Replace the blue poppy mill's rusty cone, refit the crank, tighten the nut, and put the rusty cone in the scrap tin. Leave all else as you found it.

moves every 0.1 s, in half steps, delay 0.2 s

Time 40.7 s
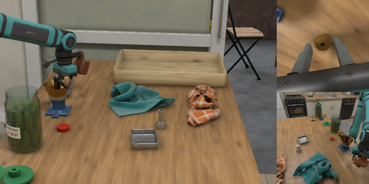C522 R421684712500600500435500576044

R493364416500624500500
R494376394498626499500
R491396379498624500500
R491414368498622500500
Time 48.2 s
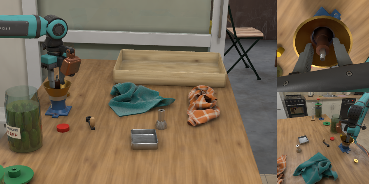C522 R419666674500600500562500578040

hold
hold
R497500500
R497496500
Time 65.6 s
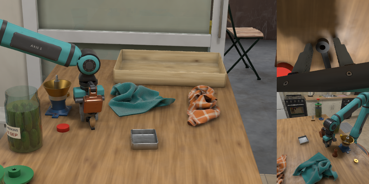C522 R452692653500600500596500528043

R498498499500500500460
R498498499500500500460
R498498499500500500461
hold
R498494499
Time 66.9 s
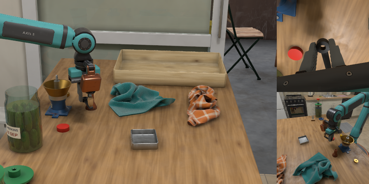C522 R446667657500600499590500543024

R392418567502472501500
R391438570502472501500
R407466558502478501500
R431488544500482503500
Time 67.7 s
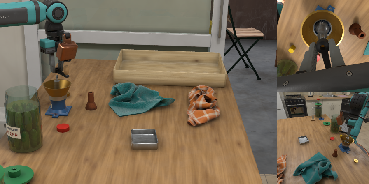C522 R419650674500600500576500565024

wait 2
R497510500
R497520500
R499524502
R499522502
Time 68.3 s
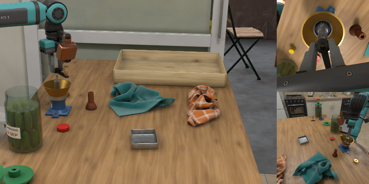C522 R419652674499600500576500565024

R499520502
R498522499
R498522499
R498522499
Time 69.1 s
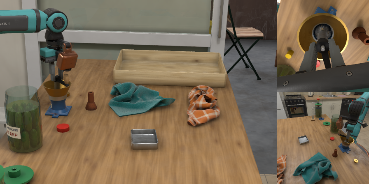C522 R419660674500600500576500565024

hold
R497498500500500500520
hold
hold
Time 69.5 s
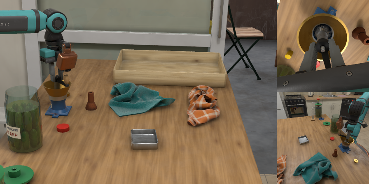C522 R419660674500600500576500565037

R500500500
R500496500
R500478500
R497456503500498500500
R498442512500486500500
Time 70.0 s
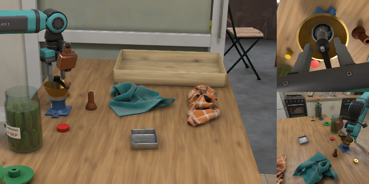C522 R419659674500600500576500565044

R499444526500470500500
R501466559500442500500
R504490593500416500500
R505520620500396500500
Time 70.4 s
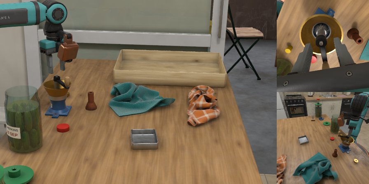C522 R419650678500600500565500576044

R504546628500386500500
R503572623500380500500
R501592611500378502500
R502608588500382502500
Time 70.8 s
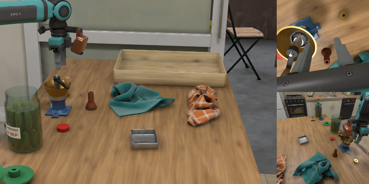C522 R420656699501600499504501600044

R500616567502388500500
R499602540502408501500
R499578520503430499500
R498544506503460500500
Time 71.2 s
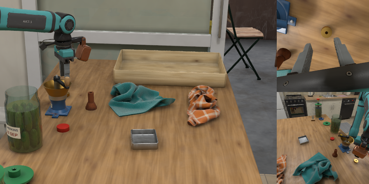C522 R421675712500600499440501580044

R497518500
hold
hold
R499498499
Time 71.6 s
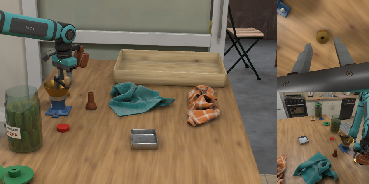C522 R421681713500600500427500568044

hold
hold
hold
R497498497
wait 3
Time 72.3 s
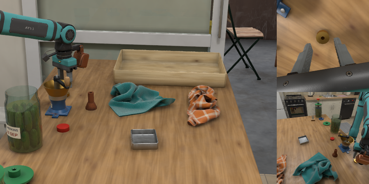C522 R421681713500600500427500569044

R499514499
R499530499
R499546499
R497550500
R497542500
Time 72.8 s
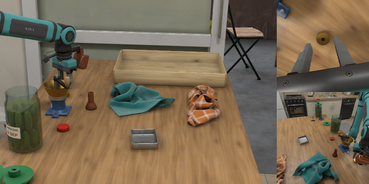C522 R421684713500600500427500569044

R497530500
R499516499
hold
hold
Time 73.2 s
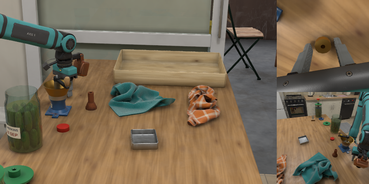C522 R421692713500600500427500569044

hold
R497496500500500500460
R497496500500500500460
R499498499500500500468
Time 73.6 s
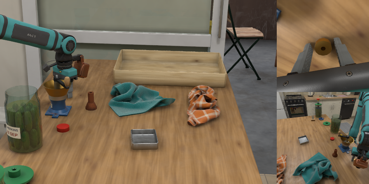C522 R421692713500600500427500569042

R499498499
R499494499
R497474500500490500500
R499450499500472500500
R497420494500436500500
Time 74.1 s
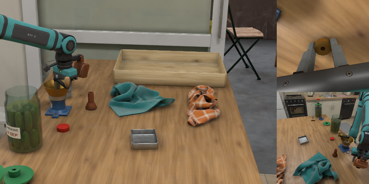C522 R421692713500600500427500569030

R498400488500404500500
R496388481500380500500
R496388473500374500500
R497392462500374500500
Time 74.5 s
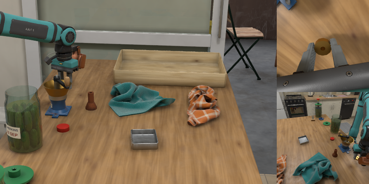C522 R421678712500600500406500534030

R496400452500376500500
R496408441498378500500
R494418430498380499500
R495430424498382499500
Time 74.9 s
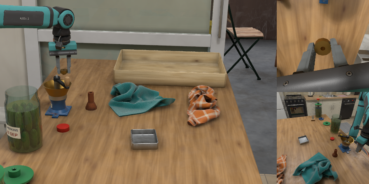C522 R420660705500600501409500459030

R494442417500384500500
R494456411497386500500
R495476406497390499500
R494492406497392499500
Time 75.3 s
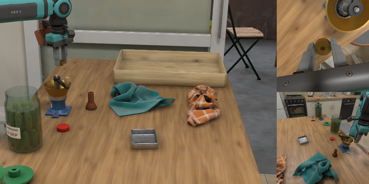C522 R420648691500600501459501409030

R496512421498402500500
R495526444498418500500
R498530469498446500500
R497520487498472499500
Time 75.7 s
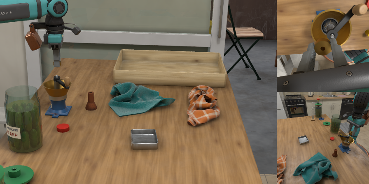C522 R419647676500600501521501402030

hold
hold
hold
hold
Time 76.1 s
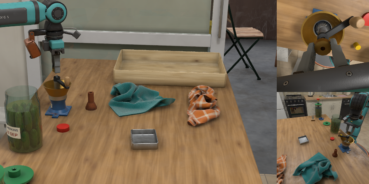C522 R419650674500600500538500408030

hold
hold
R499500502
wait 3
R498508499
R498518499
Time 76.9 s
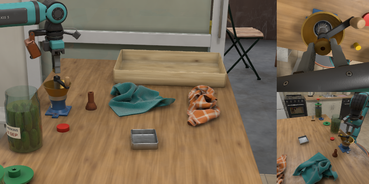C522 R419651674500600500538500407030

R498522499
R497518501
R497510501
hold
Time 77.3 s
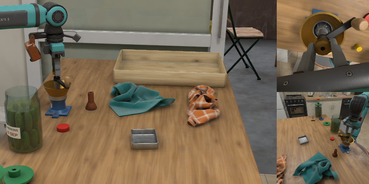C522 R419654674500600500538500407030

hold
R497502501500544500500
R497502501500590500500
R497502501500624500500
R498502500500632500500
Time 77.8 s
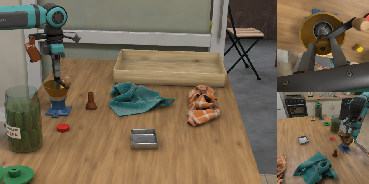C522 R419654674500600500526500403030

R498502500500634500500
R498502500500634500500
R498502501500634500500
R498502501500634500500
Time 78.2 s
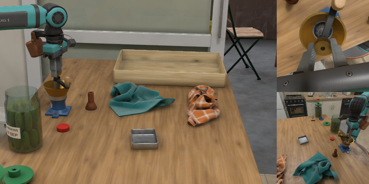C522 R419654674500600500449500414030

R499502501500634500500
R499502502500634500500
R500502500500634500500
R498502500500634500500
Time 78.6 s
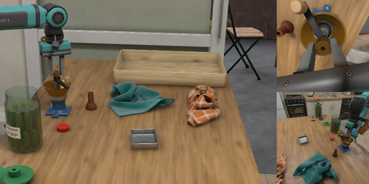C522 R419654674500600500403500477030

R498502500500634500500
R498502501500634500500
R498502501500634500500
R498502501500634500500
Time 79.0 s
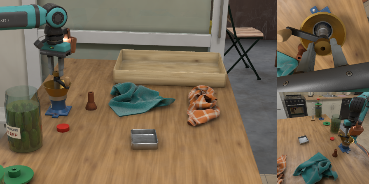C522 R419654674500600500416500555030

R499502502500634500500
R498502499500634500500
R498502499500634500500
R498502500500634500500
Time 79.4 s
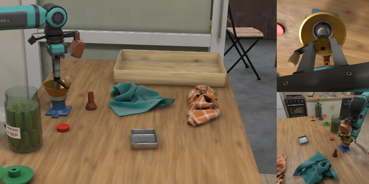C522 R419654674500600500482500598030

R498502500500634500500
R498502501500634500500
R498502501500634500500
R499502501500634500500
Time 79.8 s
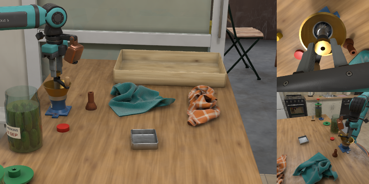C522 R419655674500600500558500581030

R499502502500634500500
R497502501500634500500
R498502500500636500500
R498502500500636500500
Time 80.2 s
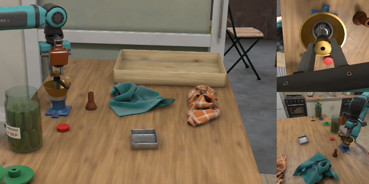C522 R419655674500600500599500514030

R498502500500634500500
R498502501500606500500
R498502501500562500500
hold
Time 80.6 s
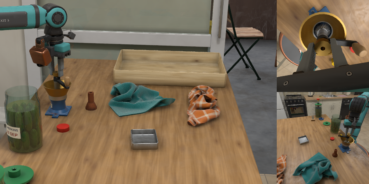C522 R419655674500600500578500438030

hold
hold
R499502501500500500511
R499502501500496500500
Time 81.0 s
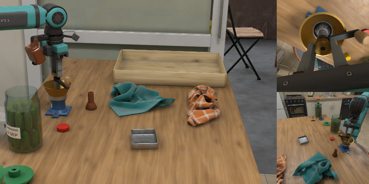C522 R419655674500600500566500425030

R499502501500486500500
R497500500500450500500
R497498500500410500500
R497498500500382500500
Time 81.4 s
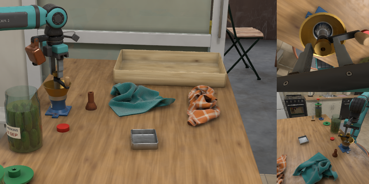C522 R419655674500600500570500429041

R500498500500372500500
R500498500500368500500
R500498500500364500500
R498498500500364500500
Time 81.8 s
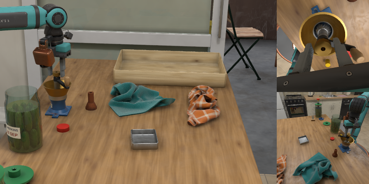C522 R419655674500600500599500490041

R498498502500366498500
R497498501501368498500
R497498500500368500500
R497498500500368500500
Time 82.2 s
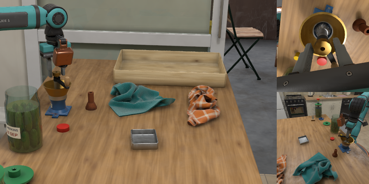C522 R419655674500600500575500566041

R498498501500368500500
R498498501500370500500
R500498500500370500500
R500498500500370500500
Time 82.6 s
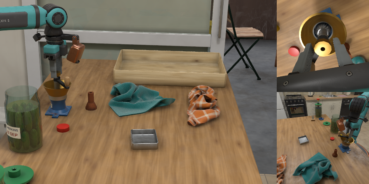C522 R419655674500600500505500600041

R500498500500368500500
R497498501500368500500
R497498500500368500500
R497498500500370500500
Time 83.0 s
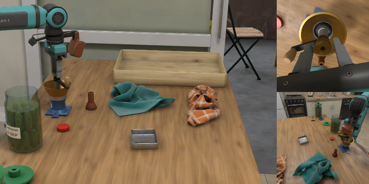C522 R419655674500600499440500580041

R498498501500370500500
R498498501500368500500
R500498500500368502500
R500498500500368502500
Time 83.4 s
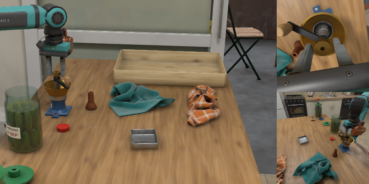C522 R419655674501600500400501502041

R500498500500370500500
R497498501500370500500
R497498500500370500500
R498498501500368500500
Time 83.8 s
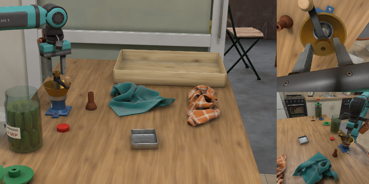C522 R419655674500600500422500437041

R498498501500368500500
R498498501500392500500
R498498500498436500500
R500500500498474500500
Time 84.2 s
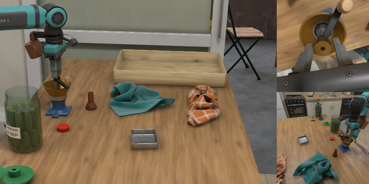C522 R419655674500600500501500400041

hold
hold
R498498502
R498498502500500500460
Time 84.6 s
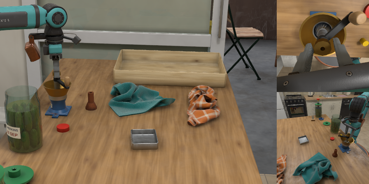C522 R419655674500600500520500402041

hold
hold
hold
R498498500500524500500
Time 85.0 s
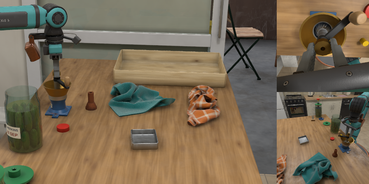C522 R419655674500600500520500402030

R498498500500568500500
R498498502500606500500
R498498500500626500500
R498498500500630500500
R498498501500632500500
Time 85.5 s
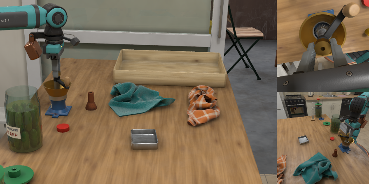C522 R419655674500600500478500402030

R498498501500632500500
R498498501500632500500
R499498502501632498500
R497498501501632498500
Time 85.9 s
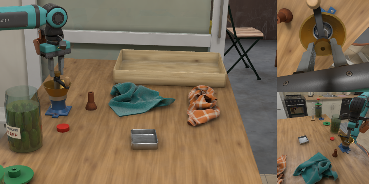C522 R419655674500600500415500448030

R498498501500632500500
R498498502500632500500
R498498500500632500500
R498498501500632500500
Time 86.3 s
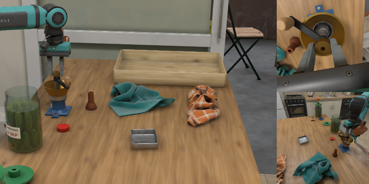C522 R419655674500600500403500526030

R498498501500632500500
R499498501500632500500
R499498502500632500500
R499498502500632500500
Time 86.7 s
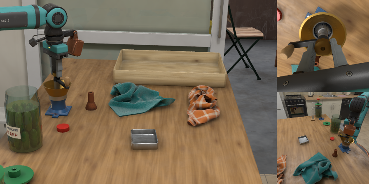C522 R419655674500600500451500587030

R500498502500632500500
R498498500500632500500
R498498500500634500500
R498498501500634500500
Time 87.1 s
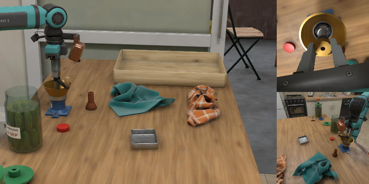C522 R419655674500600500529500596030

R498498501500632500500
R499498501500632500500
R499498502500632500500
R498500499500632500500
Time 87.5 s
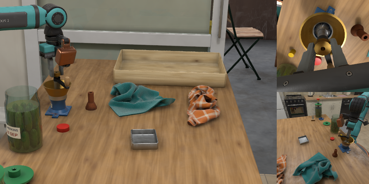C522 R419655674500600500589500545030

R498500500500632500500
R498500500500632500500
R498500500500628500500
R498498501500592500500
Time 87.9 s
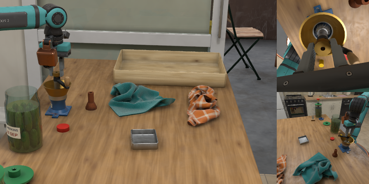C522 R419655674500600500594500467030

R498498501500548500500
hold
hold
hold
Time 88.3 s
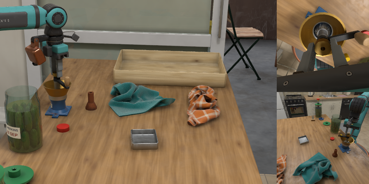C522 R419655674500600500567500426030

R497498500500496500511
R497498500500486500500
R497498500500450500500
R499500501500410500500
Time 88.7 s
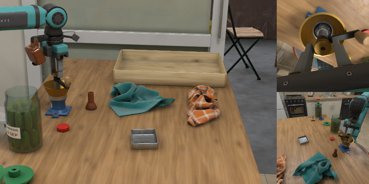C522 R419655674500600500568500427041

R500500500500380500500
R500500500500370500500
R498498501500368500500
R498498500500370500500
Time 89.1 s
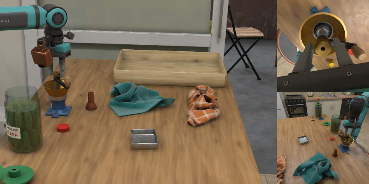C522 R419655674500600500598500480041

R498498500500370500500
R498498500500370498500
R497498501501368498500
R497498501501368498500
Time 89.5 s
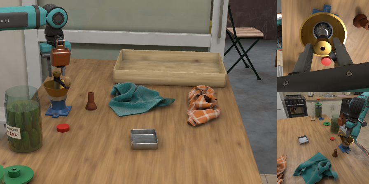C522 R419655674500600500583500556041

R499498501500368500500
R498498501500368500500
R498498501500368500500
R498498500500370500500
